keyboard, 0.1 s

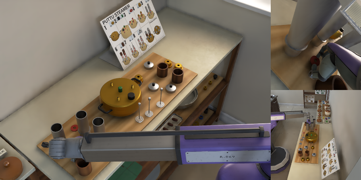R -249 1130 735, 0 100 0, 45 0 90, 9, tips 18 26 104, 18 69 105, 7 32 75, -8 29 68, -17 30 60. Base. Camera 1148, -1 71 70, 100 1 0

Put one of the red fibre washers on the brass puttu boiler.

> r16 x9 middle 1 0 -1 ring 0 0 -2 little -1 1 -1
